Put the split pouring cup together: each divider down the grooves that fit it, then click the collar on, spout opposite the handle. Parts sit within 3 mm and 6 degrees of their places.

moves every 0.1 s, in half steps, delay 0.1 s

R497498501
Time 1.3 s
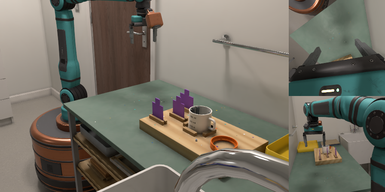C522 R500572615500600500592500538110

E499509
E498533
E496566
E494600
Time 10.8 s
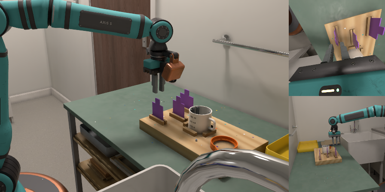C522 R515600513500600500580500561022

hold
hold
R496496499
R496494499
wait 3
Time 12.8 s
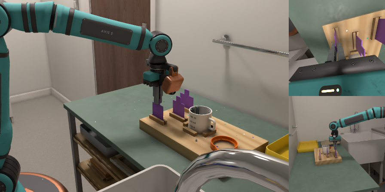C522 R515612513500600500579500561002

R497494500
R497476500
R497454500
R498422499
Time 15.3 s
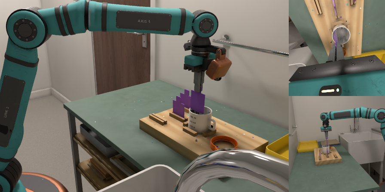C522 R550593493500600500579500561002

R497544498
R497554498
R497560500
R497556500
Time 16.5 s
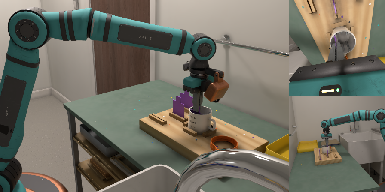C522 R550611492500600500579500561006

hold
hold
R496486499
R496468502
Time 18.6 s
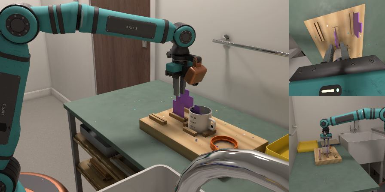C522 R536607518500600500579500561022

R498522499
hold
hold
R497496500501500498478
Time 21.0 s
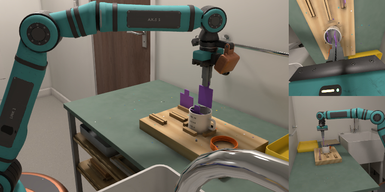C522 R558589498500600500579500561002

R496506499500500500506
R496514499
R496518499
R496520499
R497524500
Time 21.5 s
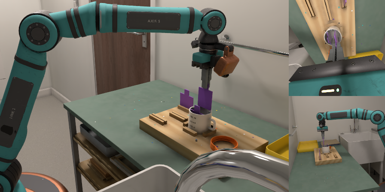C522 R558592498500600500579500561002

R498532499
R498544499
R498556499
R496558499
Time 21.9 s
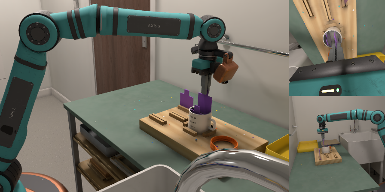C522 R558600498500600500579500561002

R496556499
R496542499
R498528499
R498514499
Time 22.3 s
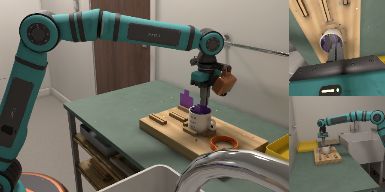C522 R557609498500600500579500561002

R498506499
hold
hold
R497500500500500500510
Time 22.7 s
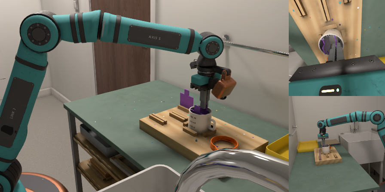C522 R558611498500600500579500561002

hold
hold
R498496499
R498484499
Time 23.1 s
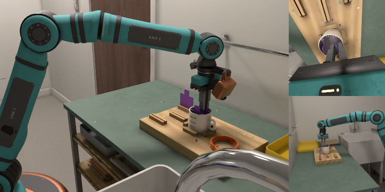C522 R558611499500600500579500561012

R497464500
R493452509
R489450527
R483464555
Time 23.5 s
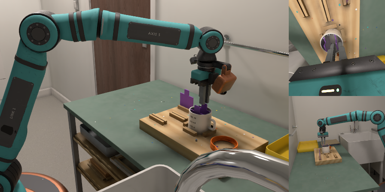C522 R557604500500600500579500561012

R474480586
R467496608500500500510
R463502620
R465502614
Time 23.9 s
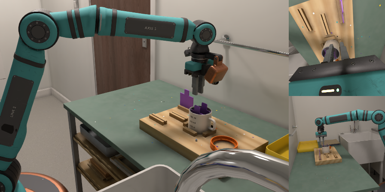C522 R552603519500600500579500561022

R470500601
R476500580
R480500558
R488498536
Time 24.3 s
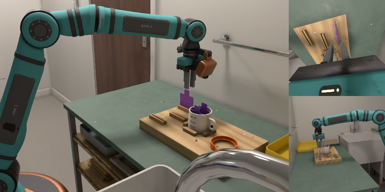C522 R547603535500600500579500561022

hold
hold
hold
R496516499
R496534499
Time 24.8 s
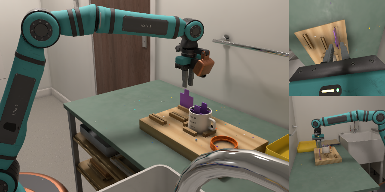C522 R547604537500600500579500561022

R497542500
R498536499
R498520499
hold
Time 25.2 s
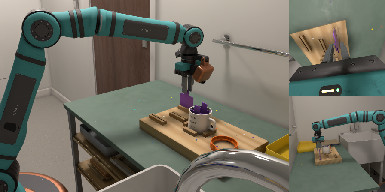C522 R547611537500600500579500561022

hold
R497496500500500500478
hold
hold
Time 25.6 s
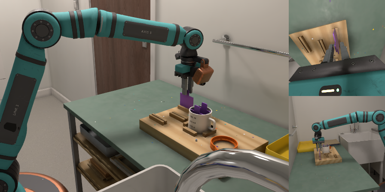C522 R547612537500600500579500561002

hold
R497494498
R497478498
R498456499
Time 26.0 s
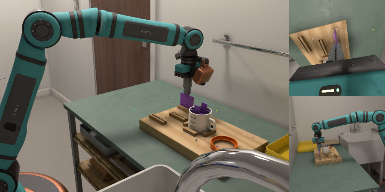C522 R547611537500600500579500561002

R498424496
R499402492
R501390473
R505396454
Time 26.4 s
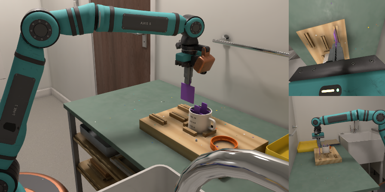C522 R547595535500600500579500561002

R510418425
R513442401
R515468385
R518486382
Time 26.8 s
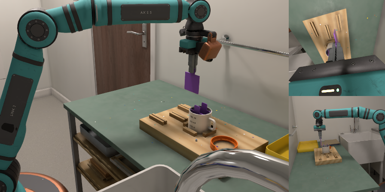C522 R550583519500600501579500561002

R517494387
R515498395
R511506417
R508518441
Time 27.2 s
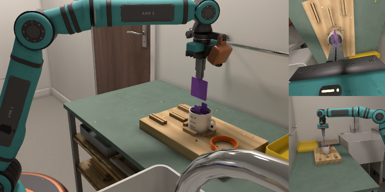C522 R553583498500600501579500561002

R503528467
R499530484
R498522496
R497508500
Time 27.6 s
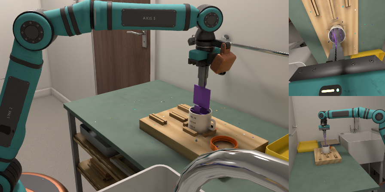C522 R554589495500600500579500561002

hold
hold
hold
R497504500500500500506
R497510500
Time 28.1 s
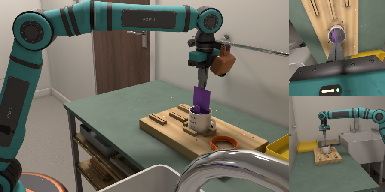C522 R554589495500600500579500561002

R497516500
R497520500
R496524499
R497532498
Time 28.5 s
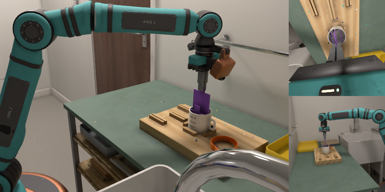C522 R554593496500600500579500561002

R497544498
R498556499
R497560500
R497554500
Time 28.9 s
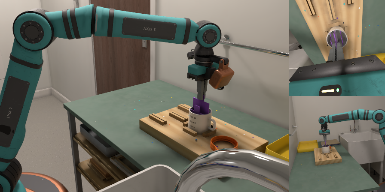C522 R554605496499600500579500561002

R497542500
R498528499
R498516499
hold
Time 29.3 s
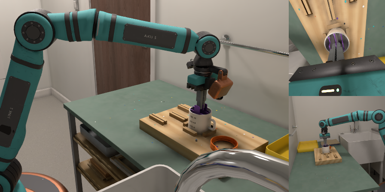C522 R554610496499600500579500561002

hold
hold
R497498500500500500510
hold
hold
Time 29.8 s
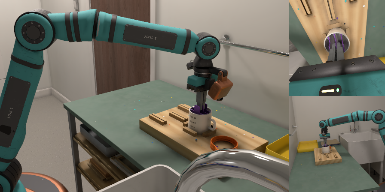C522 R554611496499600500579500561012

hold
R497486498
R497466498
R500452493498498499500
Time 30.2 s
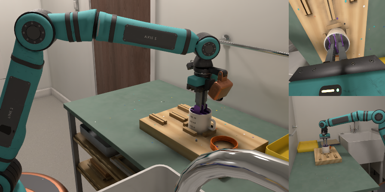C522 R554610496499600500579500561012

R505450484498496499500
R513464467500482500500
R521478451500462500500
R526492441500442500514
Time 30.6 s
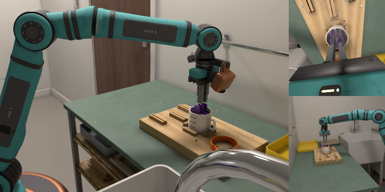C522 R556602490500600500572500570012

R526496442500430500500
R523498444500424500528
R522496445502422499500
R522498445502422499518
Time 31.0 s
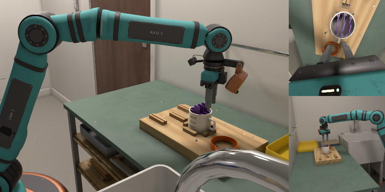C522 R561602481500600500538500593044

R522500446500424500500
R522506447500424498517
R522514450500422500500
R518522453500422500518
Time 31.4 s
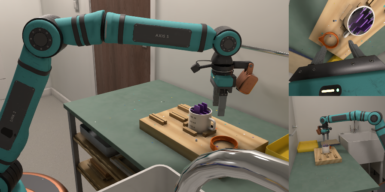C522 R565603471500600500488500599079

R517534460500424500500
R512548470501430498509
R508562477500442500500
R504564486498460499500
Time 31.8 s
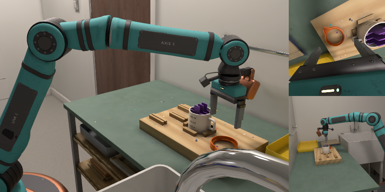C522 R569611464500600500444500583106

R500554493500480500500
R497534497
hold
R497502500
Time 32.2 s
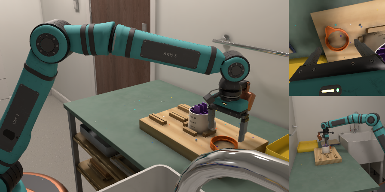C522 R569620463500600500433500575106

hold
hold
R497510500499498499500
R497524500
R499538501500498500500
